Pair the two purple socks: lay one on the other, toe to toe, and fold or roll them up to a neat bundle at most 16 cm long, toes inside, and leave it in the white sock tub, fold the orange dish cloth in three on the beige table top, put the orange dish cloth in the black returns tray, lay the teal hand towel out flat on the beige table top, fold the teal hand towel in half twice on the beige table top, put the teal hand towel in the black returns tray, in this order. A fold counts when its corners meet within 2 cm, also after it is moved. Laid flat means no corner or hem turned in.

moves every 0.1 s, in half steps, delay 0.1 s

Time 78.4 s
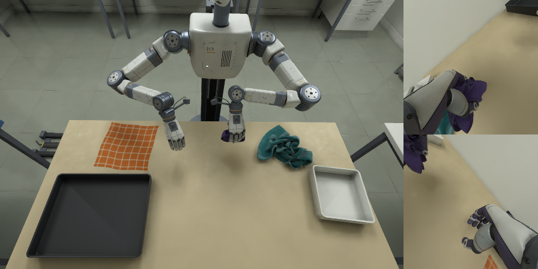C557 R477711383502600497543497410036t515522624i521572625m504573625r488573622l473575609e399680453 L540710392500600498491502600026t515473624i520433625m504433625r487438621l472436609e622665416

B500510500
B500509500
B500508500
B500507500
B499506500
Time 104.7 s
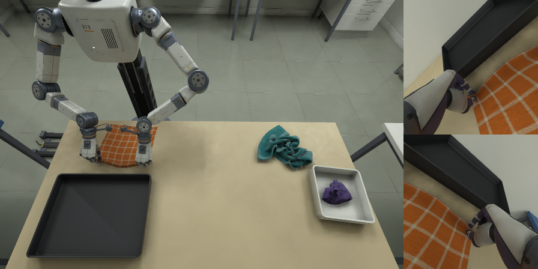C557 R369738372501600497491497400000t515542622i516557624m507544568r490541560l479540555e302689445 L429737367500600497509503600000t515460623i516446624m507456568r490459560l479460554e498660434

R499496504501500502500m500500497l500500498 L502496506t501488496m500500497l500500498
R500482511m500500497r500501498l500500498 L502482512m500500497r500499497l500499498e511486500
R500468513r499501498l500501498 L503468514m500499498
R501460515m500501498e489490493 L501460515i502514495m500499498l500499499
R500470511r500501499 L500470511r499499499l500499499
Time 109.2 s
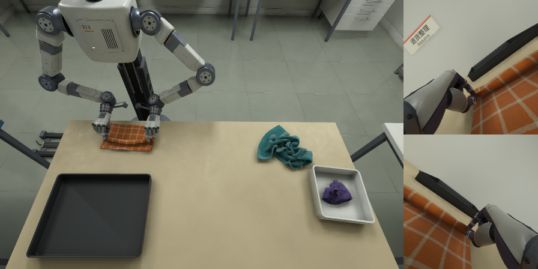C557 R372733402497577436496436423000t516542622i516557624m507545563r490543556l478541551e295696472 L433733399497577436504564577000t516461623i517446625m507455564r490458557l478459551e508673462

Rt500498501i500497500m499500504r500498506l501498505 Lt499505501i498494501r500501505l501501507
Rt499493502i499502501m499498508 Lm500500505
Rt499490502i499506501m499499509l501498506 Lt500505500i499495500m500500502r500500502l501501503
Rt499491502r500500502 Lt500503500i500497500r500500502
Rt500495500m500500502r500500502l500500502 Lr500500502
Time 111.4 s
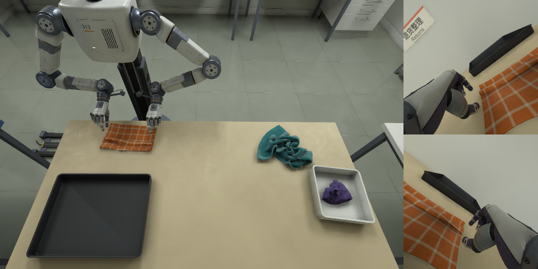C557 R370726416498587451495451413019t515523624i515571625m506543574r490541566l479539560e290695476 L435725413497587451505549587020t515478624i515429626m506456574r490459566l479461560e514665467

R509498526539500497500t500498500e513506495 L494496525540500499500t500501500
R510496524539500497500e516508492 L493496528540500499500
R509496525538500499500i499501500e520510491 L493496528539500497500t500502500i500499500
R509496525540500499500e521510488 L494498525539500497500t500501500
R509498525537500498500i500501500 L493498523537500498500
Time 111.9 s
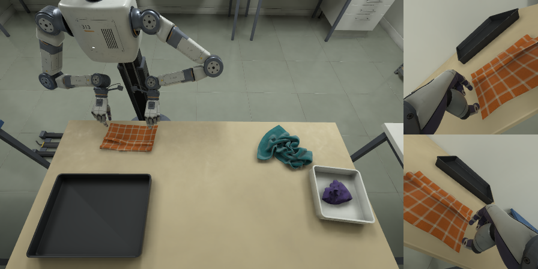C557 R373725425499599485495485401022t515521624i515572625m506543574r490541566l479539560e294696475 L434725421499599485505516599023t515479624i515427626m506456574r490459566l479461560e516661464

R505498515523500498500 L497500516525500500500
R502500506509500501500 L498500507
hold
R500500500500500500500
hold
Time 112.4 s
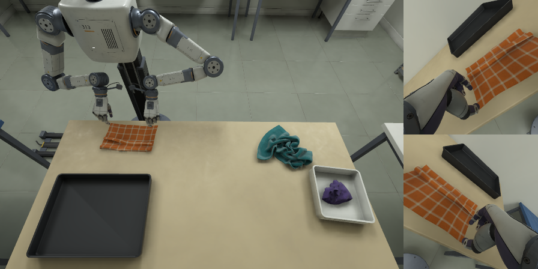C557 R374725428500600499495499400022t515521624i515573625m506543574r490541566l479539560e297698474 L433725425500600499505501600023t515479624i516427626m506456574r490459566l479461560e516659461

hold
R499502498
L502502499
hold
R498500501
hold
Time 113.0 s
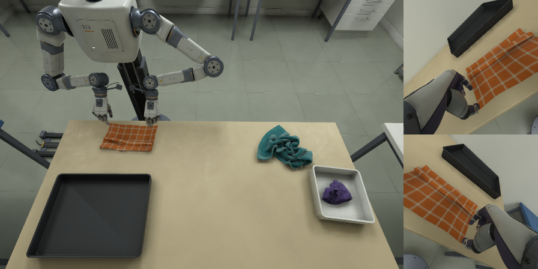C557 R374725427500600499495499400022t515521624i515573625m506543574r490541566l479539560e297698474 L433725424500600499505501600023t515479624i516427626m506456574r490459566l479461560e516659461

hold
R497502484504488501500 L482500485504514499500
R493504468506476500500 L462500471506526498500
R491504456508470499500 L452498460508532499500e478498450
R489504457509468501500 L453498461508534499500e478494448
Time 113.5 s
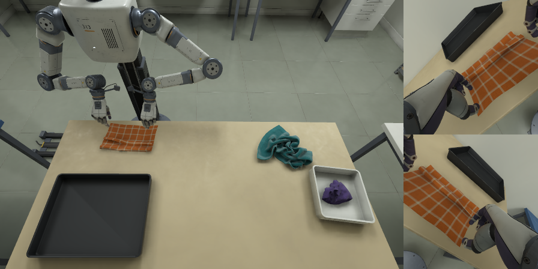C557 R373726424500600502506502400022t515521624i515573625m506543574r490541566l479539560e294696471 L428725421501600502517498598023t515479624i516427626m506456574r490459566l479461560e514660458

R491502456509468501500 L453498463508534497500
R492502460509468501500 L452498466508534497500
R492500458509470501500 L451498464508534497500
R490502459507470502500 L453500461508534497500
R490502459507468502500 L453500461508534497500
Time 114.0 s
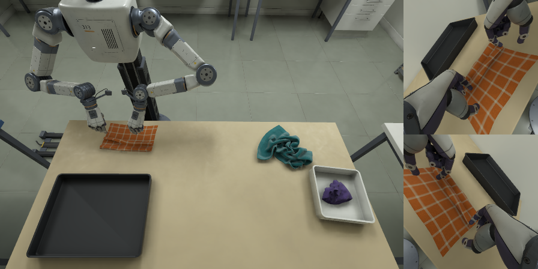C557 R371726413496599510534510406022t515521624i515573625m506543574r490541566l479539560e286688461 L416725411505600508547490588023t515479624i516427626m506456574r490459566l479461560e507659444

R492504460508468504500e486466458 L451498464507534495500
R494506464508472504500 L455498467505532496500
R493508468505478502500 L457498468505530496500
R496516482503486501500 L462500471505526496500
R497526492 L464498475505526496500e462482458
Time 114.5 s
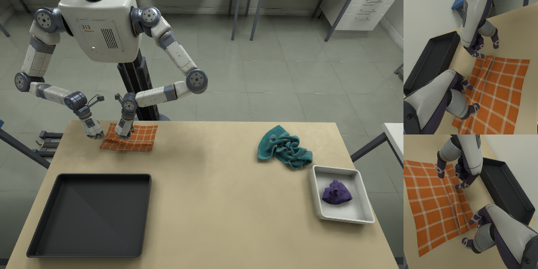C557 R368728404491599514555517418022t515521624i515573625m506543574r490541566l479539560e283681452 L404725402512599512570483570023t515479624i516427626m506456574r490459566l479461560e497656431

R499532498500498500500 L466498476503524497500e463480460
R501530502 L469498477503522497500e465486466
R501518515 L480500486
R500506525500500500500 L494500494500504500500
R500500532
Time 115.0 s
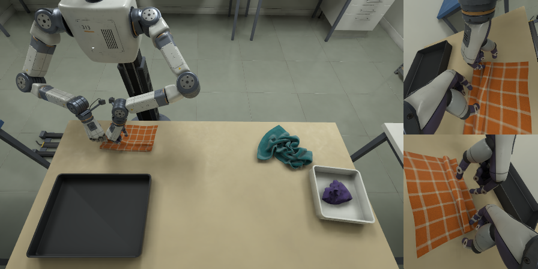C557 R368734405490599514557517419022t515521624i515573625m506543574r490541566l479539560e284682453 L397724397517598512580479556023t515479624i516427626m506456574r490459566l479461560e488653422

R499500534
R499500534
R500500530
R500506519
R500510506
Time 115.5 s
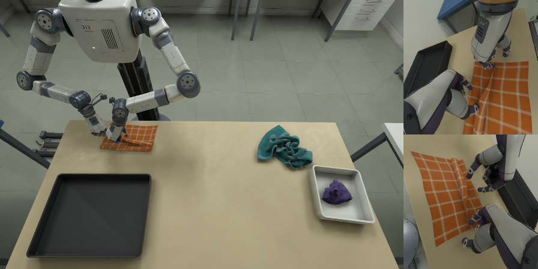C557 R368734413490599514557517419022t515521624i515573625m506543574r490541566l479539560e282683457 L397724397517598512580480556023t515479624i516427626m506456574r490459566l479461560e488653422

R500508500
hold
hold
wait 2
Ri499501500
R501490502 L509500507500494500500
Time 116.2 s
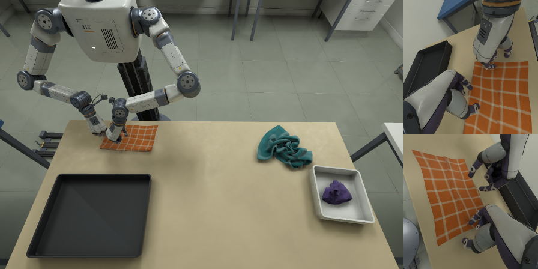C557 R368736413490599514557517419022t515521624i515573625m506543574r490541566l479539560e282683458 L397724397517598512580480556023t515479624i516427626m506456574r490459566l479461560e488653422

R501470502500502500500 L526500519497482503500
R502460506499508498500 L540500529496472506500
R505468513497518497500 L548500534494468506500
R507482519495526498500 L551500537493466505500
R508490523492530496500 L551500537493464505500
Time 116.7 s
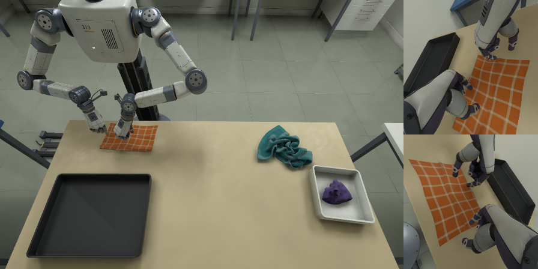C557 R369729415493599513550515414023t515521624i515574625m506543574r490541566l479539560e282684459 L406725403510599511567485572023t515479624i516427626m506456574r490459566l479461560e496655429

R508492523490532497500 L551502537493464505500
R508494523493532498500 L549502538493464505500
R508494523493530498500e521522524 L549502538493464505500
R508494523491530499500e524522526 L551502537492464503500
R509494525491532499500e529526528 L551502537492464503500
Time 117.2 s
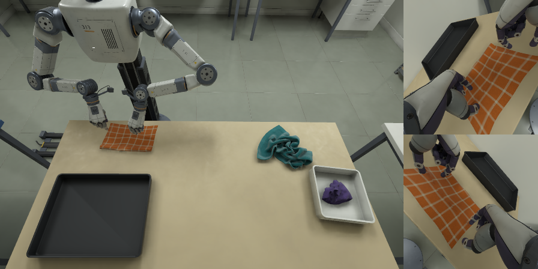C557 R371727421499600507524507403023t515521624i515574625m506543574r490541566l479539560e286690466 L419725413503600507540493591023t515479624i516427626m506456574r490459566l479461560e508659445

R509494525491532499500 L549502538492466503500
R509494525491530499500 L549502538492466501500
R510494522492530501500 L549502536492466501500
R508496516494524502500 L537500527494472500500e514498529
L518500515e506498511
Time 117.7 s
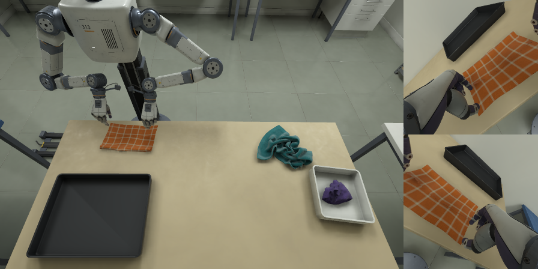C557 R373725427500600499496499400023t515521624i515574625m506543574r490541566l479539560e295697474 L432725422500600500510500599023t515479624i515427626m506456574r490459566l479461560e515659459

hold
hold
L499502498500500500500
hold
hold
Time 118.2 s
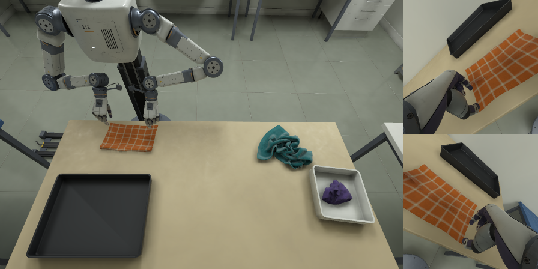C557 R374725427500600499493499400023t515521624i515574625m506543574r490541566l479539560e297698475 L433725423500600499507501600023t515479624i516427626m506456574r490459566l479461560e516659460

R500500500
R498504501 L500502500
R501520502 L501518502
R501538504 L502538506
R501546504 L502546506
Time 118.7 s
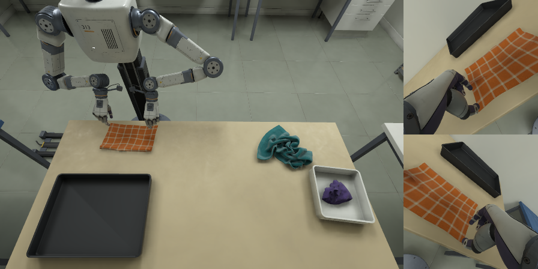C557 R374728427500600499493499400023t515521624i515574625m506543574r490541566l479539560e297698475 L433728423500600499507501600023t515479624i516427626m506456574r490459566l479461560e516659460

R501544502 L501544502
R500542500e492496503 L498540501
R500536500 L500536500
R500522500 L500522500
R500514500t501501500i501499500 L501512502i500501500
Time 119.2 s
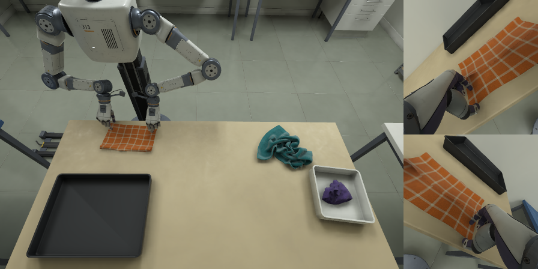C557 R374737428500600499493499400023t514520624i515574625m506543574r490541566l479539560e296697477 L433737424500600498507502600023t515479624i515427625m506456574r490459566l479461560e514663462

R499514498t501506499i501493499m500500499r500500499l500500499 Lt501494499i501506499m500500499r500500499l500500499
R499514496t502513498i502486498m500500497r500500497l500500498 L501514497t501487498i501514497m500500497r500500497l500500498
R498514494t503522495i503479495m500500497l501500497 L502512495t502478495i502522494m500500497l501500497
R499514492t503525494i502480494m500500497r500500497l501501497 L502512493t504470491i504526491m500500497r500500497
R499512490498500501500t503527491i503479492m500500497r500500497 L502510489t503475491i503519492m500500497r500500497l501499497
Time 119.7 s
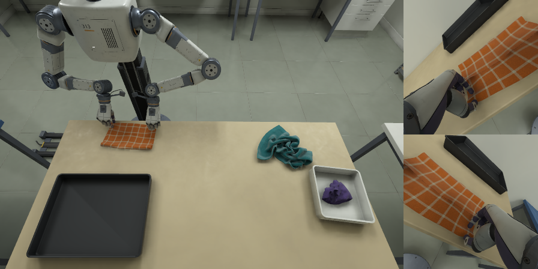C557 R374738428500600499493499400001t516534622i517557622m506543571r490540563l479539557e296697477 L433738424500600499507501600000t515465621i517445621m506456571r490459563l479461557e514663462

R499506490m500500497r500500497l501501498 L501506491t502484494i502513495m500500497
R497508492t502516495i502487495m500500497r500500497l500500498 L501506491497498499500t502483494i502514495m500500497r500500497l500500498
R497508492t501513496i501489496m500500497l500500498 Lt502485495i502513496m500500497l500500498
Rt500509498i500493498m500500497r500501497l500500498 Lt501488497i501509497m500500497r500499497l500500498
Rt500505499i500496499m500500497l500501498 Lt500492499i500506499m500500497l500499498
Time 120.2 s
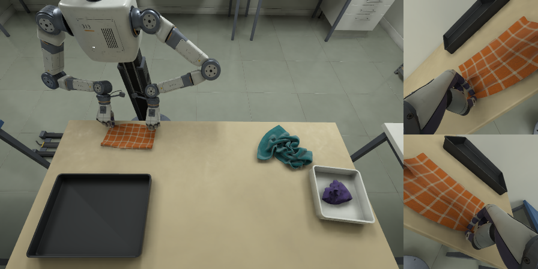C557 R374738426501600498494498400000t516539621i518554622m506544567r490540559l479540554e295697477 L433738423500600498506502600000t516461621i517447622m506456566r490460559l479460554e513664461

Rt500502500i499499500m500500497r500501498l500501498 Lt500496500i500502500r500499498l500499498
Rt500500501i499501501m500501498 Lt500498500i500501500m500499498r500499498
Rt500498501i499503501m500501500r499501500l500501500 Lt500500501i500499501l500499499
Rt499497502i499504502m500500502r499501501l500500501 Lt500501501i500498501m500500501r500499500l500500501
Rm500500504r500500503l500499502 Lt500502501i499497501m500500503r500500502l501500502
Rt499496502i499504502m500500504r500499503l501499503 Lt500503501i499497501m500501504r500501503l501501503
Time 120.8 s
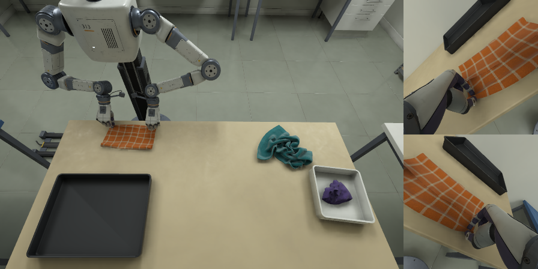C557 R374738426501600498494498400000t516539622i516555623m506544564r490542557l478541552e295697477 L433738422500600498506502600000t516462623i517446623m506455563r490458557l478459551e513664461

Rm500500504r500499503l501499503 Li499496501m500500504r500501504l501501503
Rm500500502 L503510497t499504501m500500502r500500502
R499510496501500502500t499496501i499504501m500500502r500500502l500500502 L502508495i499496502m500500502r500500502l500500502
R498508494t499497501m500500505r500499505l500499504 L504508492t499505502i499495502m500500506r500501505l500501505
R497508492t499496502i499504502m500500502r500500502l500500502 L504506492t500498500i500501500l500501504
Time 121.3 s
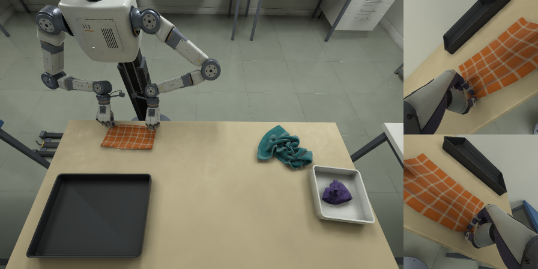C557 R374737426501600498494498400000t516538623i516556624m506544569r490541562l479540556e296697477 L433737422500600498506502600000t515463623i516444624m506456568r490459561l479460555e513664461

R497508492t499499501i500500501m500500504r500500503l500500503 L504508492t501489497i501507497m500500501r499500500l500500499e499496492
R497508492t500504499i501496499m500500501r500500501l500500501 L503508490t501484495i502512495m500500497r500500497l501500497
R497510492t500513496i502489496m500500498r500500498l501500498 L501506491r500500497
R497510492498500501500t501518494i503485494 L501506491497500499500m500500497r500500497l501499498
R499508492i502488495m500500497r500500497 L501506491m500500497r500500497l500500498
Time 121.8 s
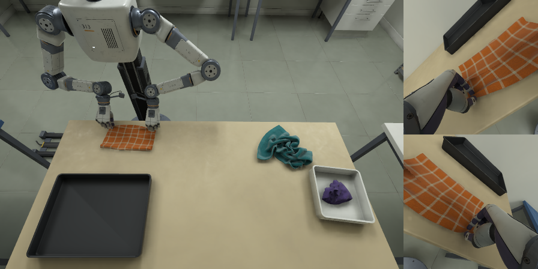C557 R374737424501600498494498400000t516539623i517554624m507544572r490541564l479539558e296697476 L433737421500600498506502600000t516460623i517446623m507456570r490460562l479461556e513663460

Rm500500497r500500497l501500498 Li502510496m500500497l500500498
R499506496m500500497l501500498 L502504493m500500497r500499497l500500498
R499492492m500500497r500500497l500500498 L503490490m500500497l500499498
R497478486m500500497l500500498 L501476485m500500497r500499498l500499498
R499464484m500500497r500501497l500500498 L499464484m500500497r499499498
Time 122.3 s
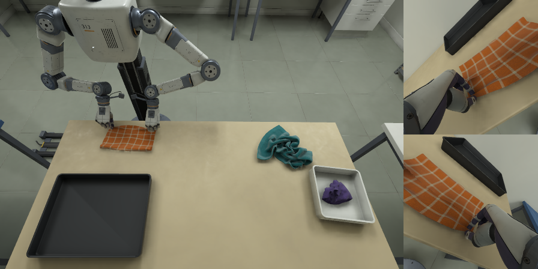C557 R374737423500600497494497400000t516539623i517554624m507544568r490540560l479539555e296697476 L433737419500600497506503600000t516460623i517446623m507456566r490459558l479460553e513663459

R500464487m500500497l500501498 L500464487m500499498l500499499
R500478494m500500497r500501498l500501498 L500478494r500499499
Rm500501498 L499492498r500499499l500499499
R499500498r499501499l500501499
hold
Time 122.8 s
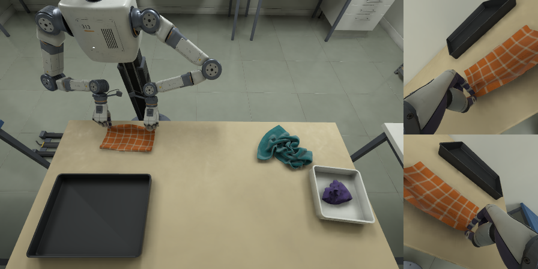C557 R373731421500600497494497400000t516539623i517554624m507545563r490541557l478540552e296697473 L433730417500600497506503600000t516460623i517445623m507455563r490458556l478459551e514661458

Rr500501499l500501499
Rr500501499
R499498496503500501500 L501500496503500501500
R494490477513500500500 L498492475515500499500
R490482453525500500500e508492449 L494482451527500497500
R486484437535500498500e515488433 L488482436535500498500
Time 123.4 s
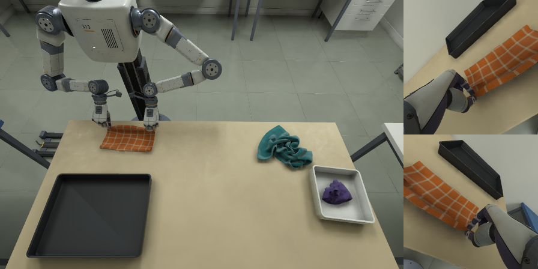C557 R373729418500600503493503400000t516539623i517554624m507545563r490543556l478542551e297696468 L433729414501600504506496600000t516460623i517445623m507455563r490457556l478458551e513659454

R488490428537500498500e521488431 L490490427537500498500
R490506429535500496500 L490506429535500498500
R493518431533500497500 L493520431534500499500e460494440
R494528434529500498500 L494528434529500498500
R497528442523500498500 L495528443523500498500
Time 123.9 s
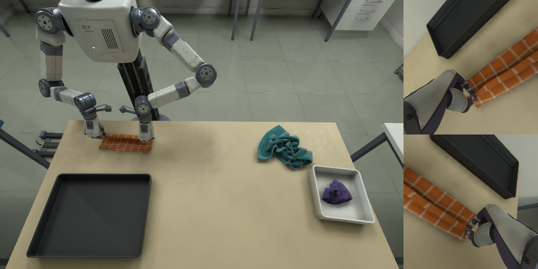C557 R370729403502595532494532405000t516539623i517554624m507545563r490543556l478542551e302694455 L430729399502595532506468595000t516460623i517445623m507455563r490457556l478458551e505657440

R498518465515500499500 L496518465513500500500
L500506489504500501500
R501500502
hold
hold
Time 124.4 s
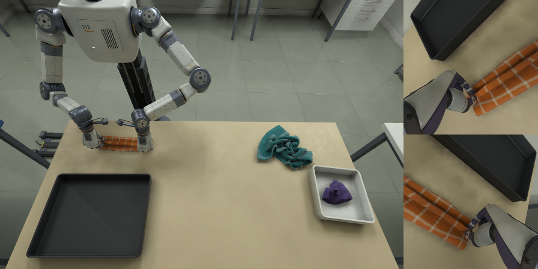C557 R370733395503590543494543410000t516539623i517554624m507545563r490543556l478542551e306692449 L430733391503590542506457590000t516460623i517445623m507455563r490457556l478458551e500658434

hold
hold
R500502500
hold
hold
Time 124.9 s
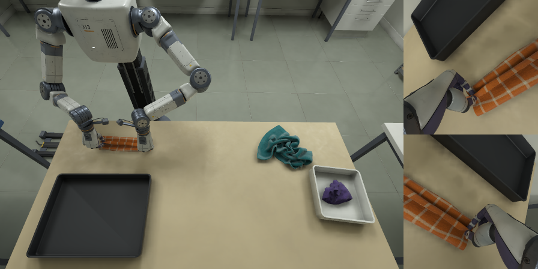C557 R370733395503591542494543410000t516539623i517554624m507545563r490543556l478542551e306692449 L430733391503591542506458590000t516460623i517445623m507455563r490457556l478458551e500658435

hold
hold
R499502485500498500500 L500504489500498500500
R501504472500496500500 L500506481500496500500
R500504477 L501504485
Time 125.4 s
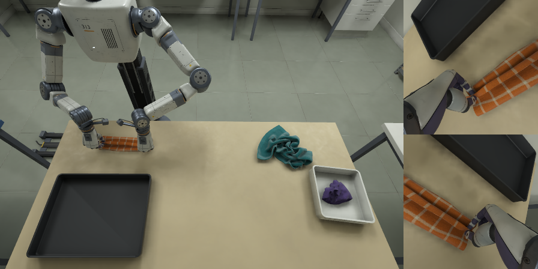C557 R370733394502590543495543410000t516539623i517554624m507545563r490543556l478542551e306692449 L430733390503591542505458590000t516460623i517445623m507455563r490457556l478458551e500658434

R500502489 L500502494
hold
hold
hold
hold
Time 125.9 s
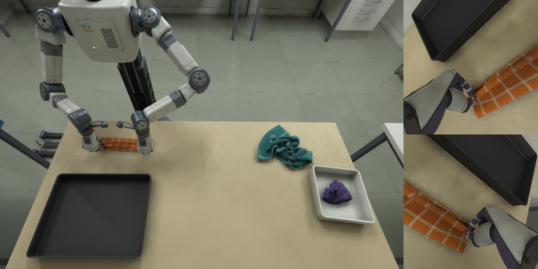C557 R370734391502590543496543410000t516539623i517554624m507545563r490543556l478542551e307692447 L430733389502591542504458591000t516460623i517445623m507455563r490457556l478458551e499658434

hold
R500500506 L501500504
R500500511t501513495 L501500508
Rt501512496i502490496 L501500508
Rt500511496
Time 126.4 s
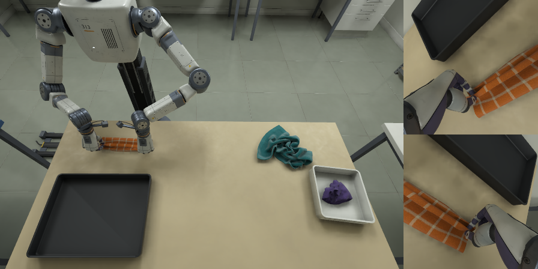C557 R370734392502591542496543410000t516539623i517554624m507545563r490543556l478542551e307692448 L430733389502591542504458591000t516460623i517445623m507455563r490457556l478458551e499658434

Rt500507498i501494498m500500502r500499502l500499501 L500500500t501492498i501507498m500500502r500501502l500501501
Rt499498500i499502500m500499503r500498507l501498505 Lt499502500i499499500m500502504r500502506l501502505
Rt499493501i498507501m500499509r500498506l501498508 Lt499508501i498493501m500501507r500503507l500501506
Rt499492501i498508501m500499506 Lt499509501i498493501r500501507l501501507
Rr500500502 Lm500500503
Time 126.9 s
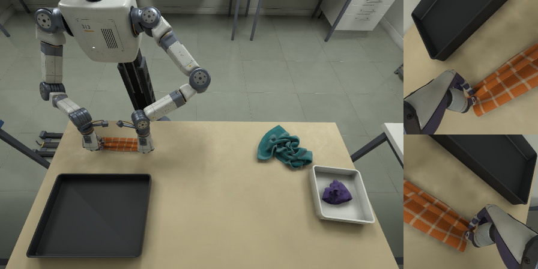C557 R370734392502590543496543410000t516537624i516557624m507544567r490541561l479540555e307692448 L430733390502591542504458590000t515462623i516443624m507457567r490460561l478460555e499658434

Rt500495500i500505500m499500502r500500502l500500502 Lt500506501i499495501m499500502r500500502
Ri500504500r500500502 Lm499500502r500500502
Rm500500502r500500502 Li500498500m500500502r500500501
Rm500500502r500500502 Lm500500502
Rt500497500i499503500 Lt500502500i500497500m500500502
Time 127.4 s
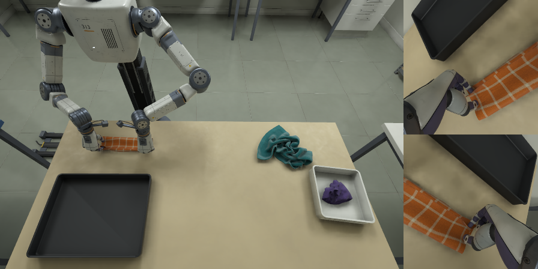C557 R370734392502591542496543410010t515529624i516565625m506544573r490541565l478539560e307692448 L430733390502591542504458591011t515472625i515436625m506456573r490460566l479461559e499658434

Lt500502500m500500502
hold
hold
hold
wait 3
R501500502
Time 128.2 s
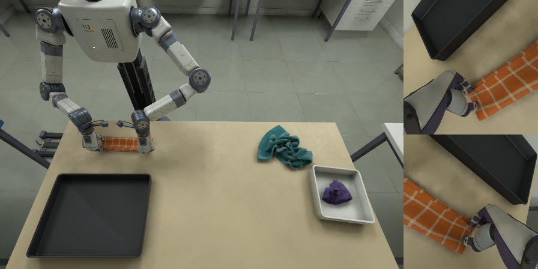C557 R370734392502590543496543410014t515527624i515567625m506544574r490541566l478539560e307692448 L430733390502591542504458590014t515473625i515433625m506456574r490460566l479461559e499658434

R501498502
hold
R500500500
hold
R500502500497500499500t500501500 L501500502498500501500i500501500
R501502502487500500500t501505499i501496499m500500499r500500499l501500499 L501502504485500501500
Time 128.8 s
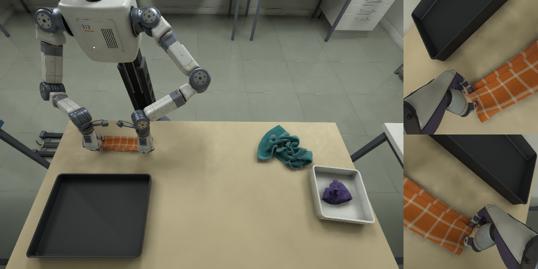C557 R370734392502591542496543410014t515527624i515567625m506544574r490541566l478539560e307692448 L430733390502591542504458590014t515473625i515433625m506456574r490460566l479461559e499658434

R499502504475500502500t500501500i500498500m500500501r500499500l501500500 L499502504473500501500t501498500
R500504506469500502500t500504499i500497499m500499500 L500504506466500501500i500501500
R500504506468500500500t500500501i500500501m500500501r500500501 L500504506466500501500
R499504504468500500500t500503500i500497500m500500499r500501500 L500506506466500501500t500494499i500505499m500500499r500500499e516512528
R499506504468500500500t500500501i500499501m500501500 L500506506465500502500t500499500i499500500m499500500r500499500
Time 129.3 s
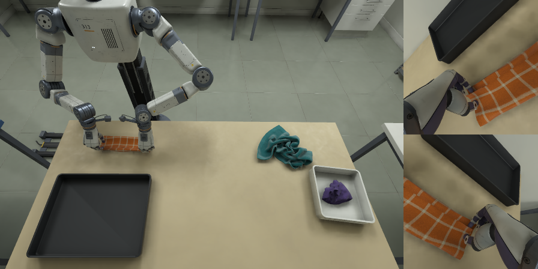C557 R370735393501597523496523403009t515530624i515565625m506543574r490540566l479539560e303694454 L430734390501598521505479598011t515471625i515434625m506456574r490460566l479461559e503660440

R500508506468500500500t500504499i500496499m500500499 L499504504465500502500t500495499i500505499m500500499
R500506506469500502500t500499500i500501500m500500501 L502504506466500501500t500501500i500499500m500500501r500500501
R500506506469500502500t500499500i499500500e485504529 L500506506466500501500t500496499i501504499m500500499r500500499
R499506504471500502500i500500501 L500508506466500501500t500500501i500502501m500500501r500501500
R499504504479500501500t500504499i500496499m500500499l500500499 L499504504475500502500t500497499i500503499m500500499
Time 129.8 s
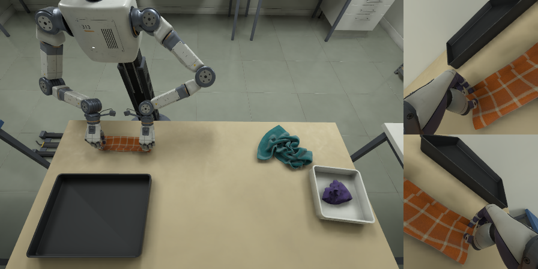C557 R370736393500600495496495400007t515531624i515563625m506544574r490541566l479539560e299696463 L430736390500600491505509599006t515468624i516437625m506456574r490460566l479461559e506665448

R500504506487500500500t501512497i502489497m500500497r500500497l500500497 L501502504485500501500t501491497i501509497m500500498r500500498l500500498
R501504502492500501500t502517495i503484494 L501502502492500501500t502484495i503515495m500500497r500500497e501502504
R501502502494500500500t501513496i502488496m500500497r500500497l501500497 L501502504494500500500i502512496m500500497r500500497l501500497e501500502
R499500504496500499500m500500497r500500497l501500498 L501500504494500500500m500500497r500500497
R500500506496500499500t500509497i501491497m500500497l500500498 L500502506494500500500t500489496i501510496m500500497r500500497l501499498
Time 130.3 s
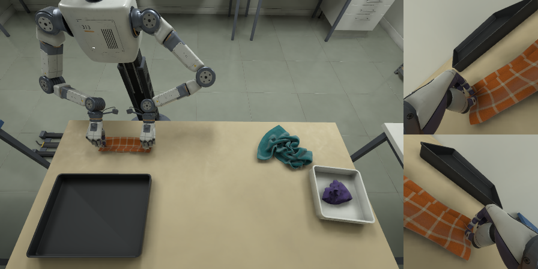C557 R370737393499598482496482402000t516541622i517554623m506544571r490541563l479539557e297696467 L430736391499597476504524597000t516460622i517445623m506456571r490460563l479461557e507667452

R500500506494500500500m500500497r500500497l500500498 L499500504492500501500m500500497r500500497l500500498
R499500504494500500500t501510497i502490497m500500497l500500498 L499500504494500500500t501489496m500500497r500500497l500500498
Ri502490496m500500497r500501497l500501498 L501500504496500499500m500500497l500500498
Rt501511496i502489496m500500497l500501498 L500500500500500500500m500500497r500499497l500499498
R499498498509500501500t501512496m500500497r500501498l500501498 L501498496510500499500i502511496m500500497l500499498
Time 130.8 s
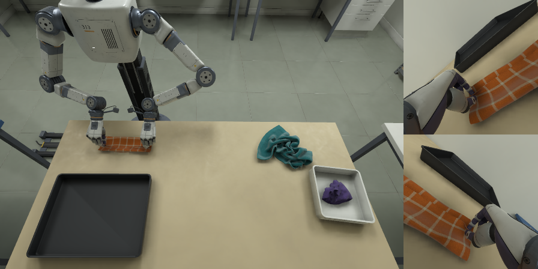C557 R370736394499597478496478403000t516540623i517554624m507544566r490541559l479540553e297696469 L430736392499596471504529596000t516460623i516445623m506456566r490460559l479460554e507669454

R500494494517500500500 L499494492521500499500
R501492491521500499500m500501498r499501499l500501499 L499492492527500499500m500499498r499499499l500499499
R501492491521500499500t501513495i502488495r499501499 L499492490527500499500t501488496l500499499
R500492494521500499500 L499492492527500499500i502511496r500498499
R500492494519500500500r500501499 L500492494525500500500
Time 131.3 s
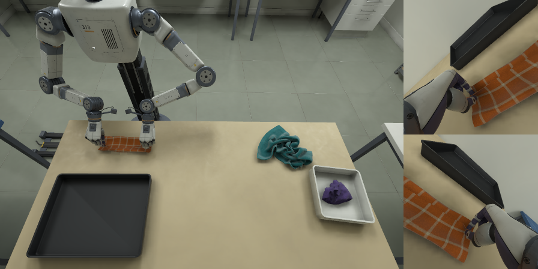C557 R370735394500600491496491401000t516540623i517554624m507545563r490542557l478541551e298696464 L430735391500599488504512599000t516460623i517445624m507455563r490459557l478458551e507665449

R499496496513500500500 L501496496516500499500t501487495r500498499
Li502512495
R500500500
L500498500
hold
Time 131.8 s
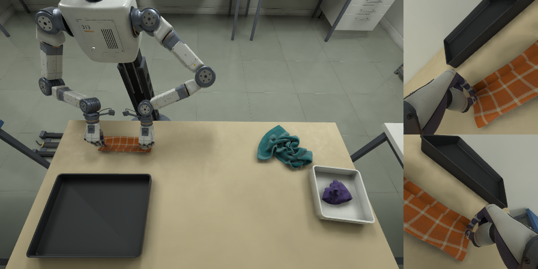C557 R370734393500600500496500400000t515541623i518553624m507545563r490543556l478542551e299695461 L430734391500600500505500600000t516460623i517446624m507455563r490457556l478458551e506663446

hold
hold
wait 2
R499494490489500500500 L500494494492500501500
R497488480481500500500e492496501 L497490486482500502500e501500504
R496492476477500502500e490496501 L496492482475500502500
